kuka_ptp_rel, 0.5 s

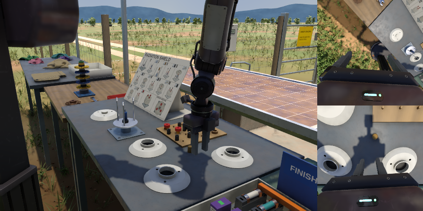R joints 73 97 -126 108 -38 -13 40, 224 -467 49, 0 0 -100, 82 -58 0, 34. L joints -26 136 32 104 -76 39 132, 461 316 444, 0 0 -100, 0 -100 0, 110. Torso joints 909. Base. Camera -511 -593 440, 89 32 -32, 34 -94 0

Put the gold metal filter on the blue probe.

R: PTP_REL {A1 1.90, A2 -5.08, A3 4.83, A4 2.51, A5 -7.45, A6 -1.83, A7 8.35}
L: PTP_REL {A1 -0.23, A2 0.18, A3 0.02, A4 -0.25, A5 0.08, A6 0.06, A7 -0.05}
